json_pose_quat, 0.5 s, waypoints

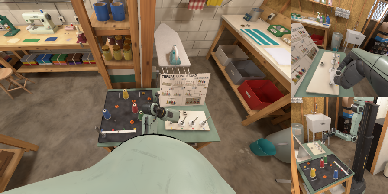R 495 -90 1022, 37 -7 -93, -9 -100 4, 9, tips 20 36 148, 21 74 149, 9 54 76, -14 51 68. Base. Head 12 54. Camera 102 15 1747, 57 12 -81, 20 -98 0
{"arm": {"position": [0.495, -0.090, 1.022], "rotation": [0.027, 0.980, -0.039, 0.191], "gripper": 0.009, "thumb": [0.020, 0.036, 0.148], "index": [0.021, 0.074, 0.149], "middle": [0.009, 0.054, 0.076], "ring": [-0.014, 0.051, 0.068]}, "base": [0.000, 0.000, 0.000], "head": [0.201, 0.949]}

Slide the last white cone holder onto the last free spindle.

{"arm": {"position": [0.512, -0.119, 1.014], "rotation": [0.035, 0.979, -0.058, 0.193], "gripper": 0.000, "thumb": [0.021, 0.049, 0.145], "index": [0.023, 0.062, 0.145], "ring": [-0.014, 0.051, 0.067]}}
